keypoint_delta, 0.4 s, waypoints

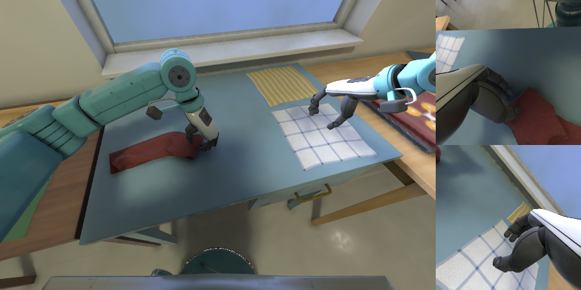R 294 305 313, 1 100 0, -42 1 91, 46, tips 15 17 124, 21 77 125, 4 78 125. L -65 383 281, -37 92 12, -88 -39 28, 24, tips 15 -27 124, 22 -66 125, 4 -66 126. Base. Head 0 54. Camera 1209, 0 81 58, 100 0 0

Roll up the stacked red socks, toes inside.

R500500500502500496498500504t500500500i500500500m500500500 L501518500493496501500502499t500500500i500500500m500500500 B500500500 E501500
